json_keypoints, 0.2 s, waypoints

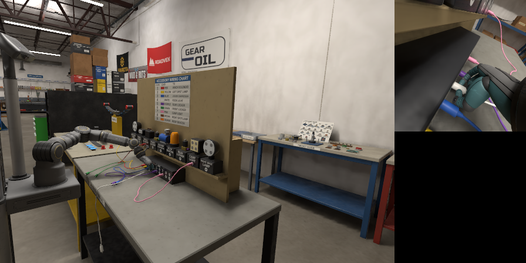R 610 -30 905, 38 6 -92, -1 -100 -7, 2, tips 12 29 90, 15 50 92, 6 37 53. Base. Camera -27 -1240 1383, 64 76 -15, 77 -64 4
{"arm": {"points": [564.3, -36.4, 1015.5, 610.5, -18.5, 905.6, 610.2, -40.8, 904.1], "thumb": [12.0, 28.5, 89.6], "index": [15.1, 49.6, 91.7], "middle": [5.7, 37.4, 52.8]}, "base": [0.0, 0.0, 0.000]}

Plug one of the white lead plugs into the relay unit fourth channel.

{"arm": {"points": [565.2, -34.6, 1014.6, 611.4, -17.9, 904.6, 611.3, -37.9, 903.4], "thumb": [14.5, 36.5, 85.6], "index": [17.1, 40.6, 87.2], "middle": [5.7, 37.4, 52.7]}, "base": [0.1, -0.2, 0.000]}
